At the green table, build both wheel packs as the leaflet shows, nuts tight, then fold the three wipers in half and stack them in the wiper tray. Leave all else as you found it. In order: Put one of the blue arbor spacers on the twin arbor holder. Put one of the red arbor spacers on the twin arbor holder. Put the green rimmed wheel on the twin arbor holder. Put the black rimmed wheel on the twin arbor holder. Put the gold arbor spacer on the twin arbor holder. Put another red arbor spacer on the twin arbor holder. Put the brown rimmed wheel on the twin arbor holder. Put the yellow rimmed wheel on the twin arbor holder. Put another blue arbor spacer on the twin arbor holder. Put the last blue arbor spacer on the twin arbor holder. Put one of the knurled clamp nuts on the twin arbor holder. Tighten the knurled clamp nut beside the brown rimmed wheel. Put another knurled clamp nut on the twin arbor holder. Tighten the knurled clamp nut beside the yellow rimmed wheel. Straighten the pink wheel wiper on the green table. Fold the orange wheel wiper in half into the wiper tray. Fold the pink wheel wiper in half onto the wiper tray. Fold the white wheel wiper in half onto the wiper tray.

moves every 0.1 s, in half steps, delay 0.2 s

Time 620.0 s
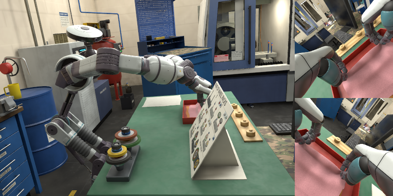C516 R576620582500600500600500498000t522551650i530569653m506568652e451529536 L583619629500600500406500535000t522448651i530429654m506430653e502562740

Rt500498501i500500499m500504502 Lt500501500i500501499m500497501
Rt499490503i500506501m500509502 Lt499511501i500495500m500493501
Rt499487502i500509501m500509501 Lt499514502i500492501m500492501
Rt499489502 L500500500
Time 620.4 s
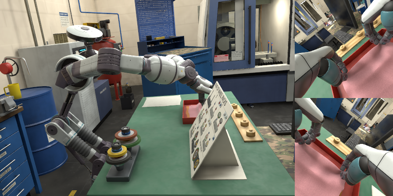C516 R578620582500600500600500498000t522551650i530570653m506569653e452529537 L585619628500600500406500535000t522448651i530429654m506430653e503561739

Rt500495501
hold
hold
hold
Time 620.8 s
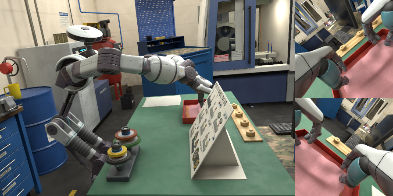C516 R578620582500600500600500498020t521538653i530578654m506578654e452529537 L585619628500600500406500535019t521462653i530422655m506422654e503561739

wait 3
R503500500 L503500500
R507502498 L507502498
R511502499 L510502498
R513502498 L513502498
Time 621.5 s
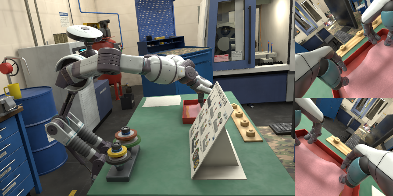C516 R578620581500600500600500498020t521538654i530579654m506578654e452529537 L585619628500600500406500535020t521462653i530422655m506422654e503561739

R514498496 L514498499
R513494498 L514496499
R511490499 L513490498
R508486500 L510486498
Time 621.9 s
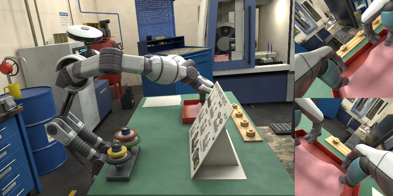C516 R580620581500600500600500498020t521538654i530579654m506578654e454529538 L587619628500600500406500535020t521462653i530422655m506422654e503561737

R507478498 L504478498
R503470500 L503472500
R499464501 L499464501
R493460502 L493460502e502476504
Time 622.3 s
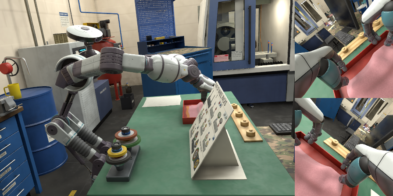C516 R582617581500600500600500498020t521538654i530579654m506578654e455529539 L590616628500600500406500535020t521462653i530422655m506422654e503560735

R490462502 L490462502e500474508
R487464502 L489466501
R489478501 L490476502
hold
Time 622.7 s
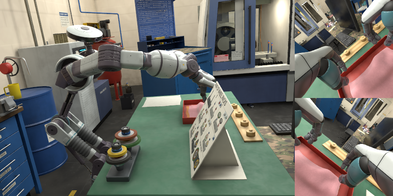C516 R581609581500600500600500498020t521538654i530579654m506578654e453525538 L589609628501600500406501535020t521462653i530422655m506422654e503556736

hold
R501500499 L500502500
hold
R500498500
